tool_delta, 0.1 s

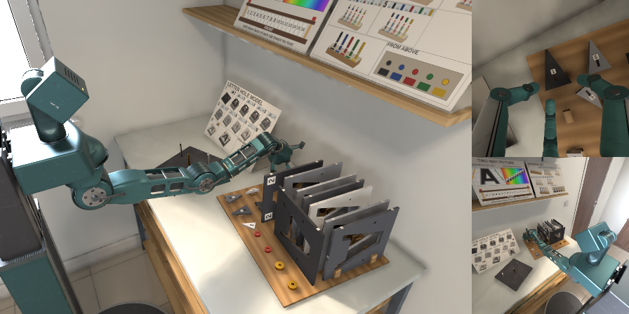R 213 818 1119, 32 94 12, -39 24 -89, 53, tips 0 -29 152, 50 29 152, -15 9 152. Base. Camera 1713, 0 55 83, 100 -1 0

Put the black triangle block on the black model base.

R499500518501500500501t500499500i500500501m499501500 B500500500
